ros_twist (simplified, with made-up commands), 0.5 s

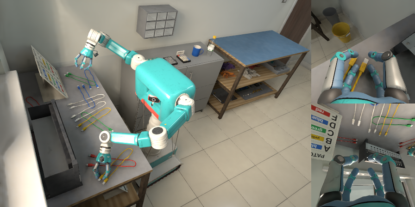R 485 -301 327, 54 19 -82, 31 86 40, 35, tips 0 -24 123, 24 0 123, 0 24 123, -24 0 123. L 648 304 34, 46 56 -69, 85 -6 52, 36, tips 0 25 123, 25 0 123, 0 -25 123, -25 0 123. Base. Camera 922 905 1164, -52 -55 -66, -80 58 14

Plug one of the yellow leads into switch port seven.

right_twist: {linear: {x: 0.000, y: 0.000, z: 0.000}, angular: {x: 0.00, y: 0.00, z: 0.00}}
right_gripper: {position: 0.036}
right_thumb: {thumb_x: 0.000, thumb_y: 0.000, thumb_z: 0.000}
right_index: {index_x: 0.000, index_y: 0.000, index_z: 0.000}
right_middle: {middle_x: 0.000, middle_y: 0.000, middle_z: 0.000}
right_ring: {ring_x: 0.000, ring_y: 0.000, ring_z: 0.000}
left_twist: {linear: {x: -0.006, y: -0.004, z: -0.023}, angular: {x: 0.01, y: -0.02, z: -0.53}}
left_gripper: {position: 0.036}
left_thumb: {thumb_x: 0.000, thumb_y: 0.000, thumb_z: 0.000}
left_index: {index_x: 0.000, index_y: 0.000, index_z: 0.000}
left_middle: {middle_x: 0.000, middle_y: 0.000, middle_z: 0.000}
left_ring: {ring_x: 0.000, ring_y: 0.000, ring_z: 0.000}
cmd_vel: {linear: {x: 0.000, y: 0.000}, angular: {z: 0.000}}
